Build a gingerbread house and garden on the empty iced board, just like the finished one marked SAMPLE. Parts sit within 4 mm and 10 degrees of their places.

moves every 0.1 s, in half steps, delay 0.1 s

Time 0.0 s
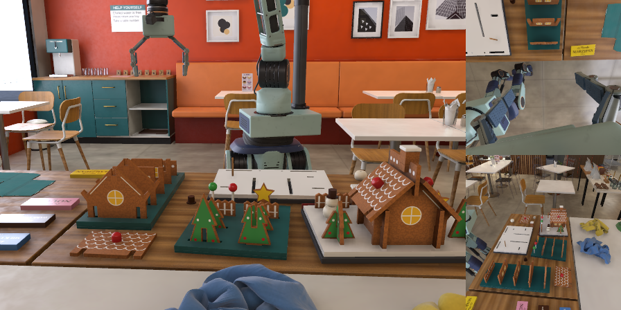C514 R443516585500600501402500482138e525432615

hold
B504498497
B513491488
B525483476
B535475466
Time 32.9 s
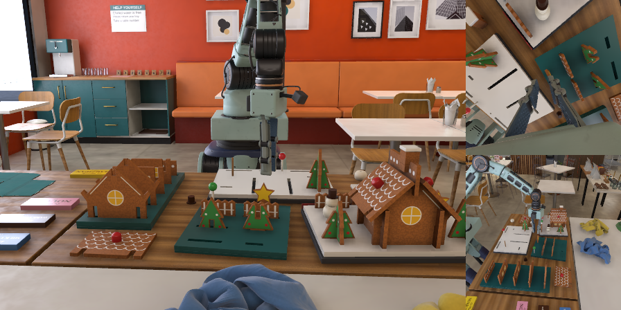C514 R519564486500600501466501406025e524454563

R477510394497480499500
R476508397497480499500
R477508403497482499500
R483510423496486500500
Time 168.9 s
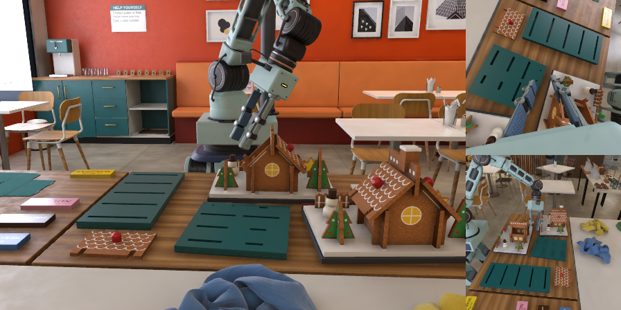C514 R501548491456590504452473583038e522443563

R424536443511470483500
R423538442508470482500
R424536443507468483500
R424536443507468483500
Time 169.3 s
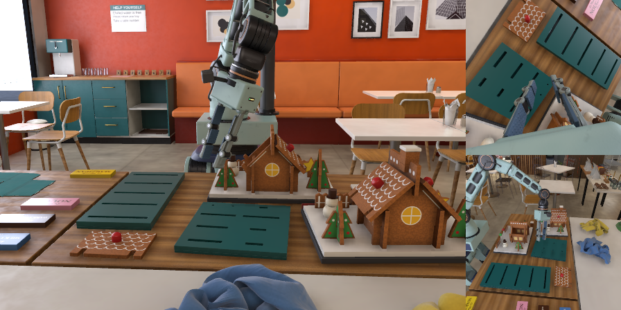C514 R486555480466594504434473570038e514446554

R424536443507468483500
R426536442504468482500
R427536444502468483500
R424536443502468483500
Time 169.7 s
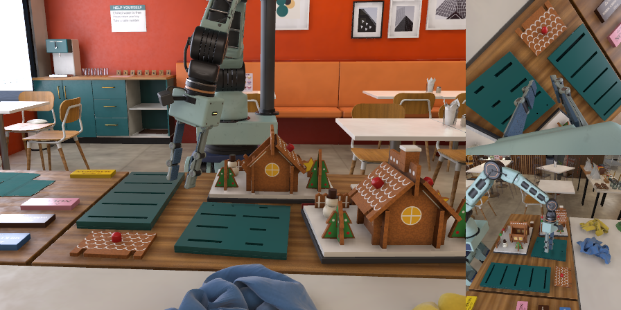C514 R468564466480598502414481548038e495457539

R424536443502468483500
R424538443500468484500
R428536446500468484500
R431534448499470485500
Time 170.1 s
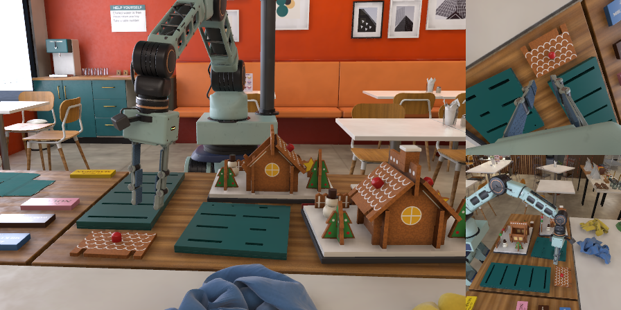C514 R453571455490600501405490528038e482469532

R446530459498478488500
R468526474498486492500
R485518485498492496500
hold
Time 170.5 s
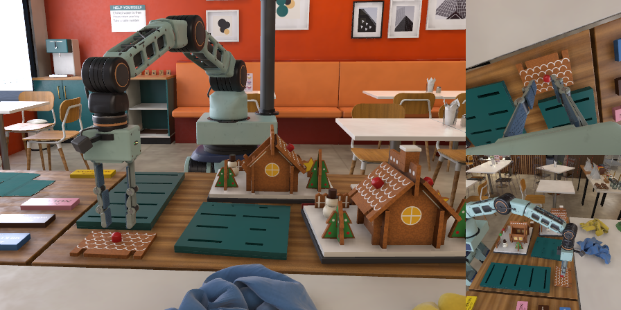C514 R441579446500600501401500510038e468489526

hold
hold
R500500500
R498502501
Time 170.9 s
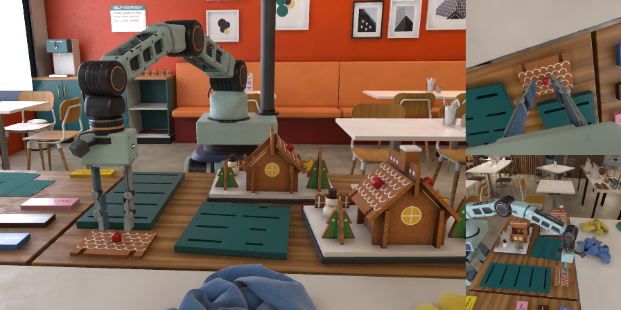C514 R440579446500600500400500510038e468489526

R494514510498500501500
R492526518
R495530516
R500528504501500502500
